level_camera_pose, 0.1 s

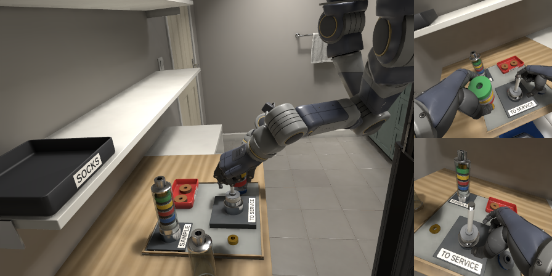R 34 529 797, -8 91 -42, -98 0 18, 45, tips 15 6 125, 15 87 126, 6 44 71, -10 41 62, -22 40 56. L 40 400 632, 5 93 37, 99 0 -14, 41, tips 16 -18 124, 24 -73 125, 7 -74 125, -10 -43 56, -22 -42 51. Base. Camera 632, -4 40 92, 99 10 0
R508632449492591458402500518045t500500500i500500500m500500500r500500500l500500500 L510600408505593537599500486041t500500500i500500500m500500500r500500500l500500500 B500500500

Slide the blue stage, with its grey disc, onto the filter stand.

R510631457493591458401500517045t500501500m500499503r500500502l500500503 L510600408505593537599500486026t502475494i499509498m499514495l501501501
